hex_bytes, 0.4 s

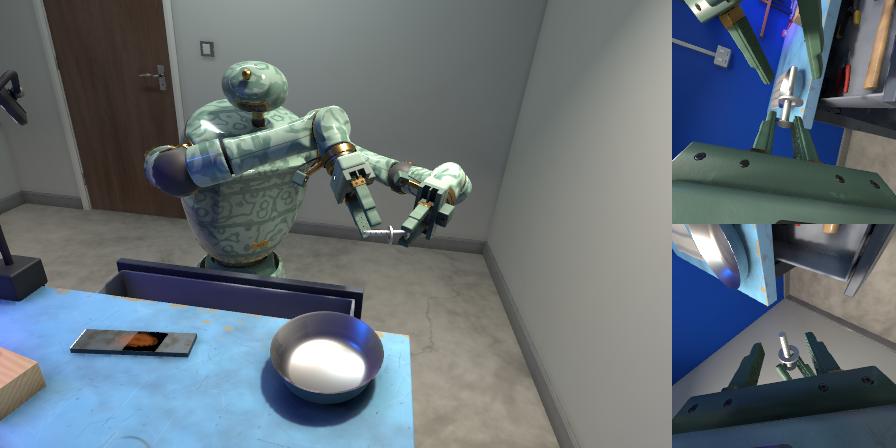R 76 303 629, 41 68 -61, -9 70 71, 58. L 145 313 623, -55 18 -82, 0 98 22, 23. Camera 1313, 2 43 90, 100 -5 0

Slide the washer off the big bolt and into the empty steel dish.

82D82D8279594D279A7957FC7FE81975F8DB79BFFF
